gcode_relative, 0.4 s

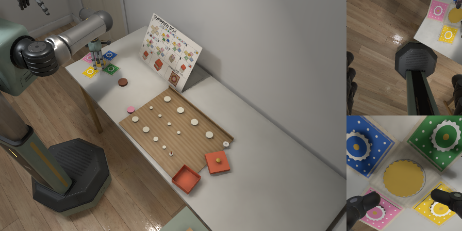R 556 -53 49, 0 0 -100, -82 -58 0, 63, tips 0 -40 135, 23 91 138, 0 41 136, -23 92 137. L 449 184 396, 0 0 -100, 0 -100 0, 126, tips 0 76 145, 23 -74 147, 0 -74 147, -23 -74 147. Base. Camera -424 -1011 1252, 53 23 -82, 42 -91 1

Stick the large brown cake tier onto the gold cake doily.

T1 G91 G1 X0.2 Y-0.1 Z35.0 A0.0 B0.0 C0.0 S65.8
T1 M100 (thumb) 0.0 -0.6 1.9
T1 M100 (index) 0.0 7.8 -6.5
T1 M100 (middle) 0.0 -1.1 2.5
T1 M100 (ring) 0.0 7.2 -5.2
T2 G91 G1 X0.1 Y-0.3 Z0.0
